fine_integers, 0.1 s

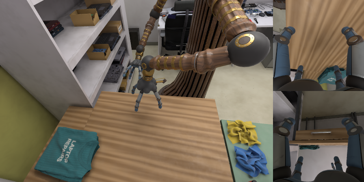R 517 66 799, 32 72 -62, -46 69 56, 195, tips 0 -110 179, 110 0 179, 0 110 179, -110 0 179. L 441 468 962, 12 7 -99, -76 64 -5, 195, tips 0 110 179, 110 0 178, 0 -110 178, -109 0 179. Base. Camera 462 1049 1699, 4 -67 -74, -99 7 -11
51742,6633,79888,-4383,24121,9778,19540,0,-11016,17862,10977,1,17871,14,10975,17862,-10983,12,17856,44078,46784,96230,-12712,27186,199,19540,0,10976,17899,11028,17,17838,-6,-10966,17843,-10949,-7,17887,0,0,0

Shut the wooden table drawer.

51511,5771,80396,-4429,24239,9617,19540,0,-10947,17845,10981,0,17854,14,10982,17844,-10990,12,17838,43998,46667,96526,-12715,27194,204,19504,0,11024,17908,11017,18,17846,-6,-10955,17851,-10928,-7,17809,2,10,5
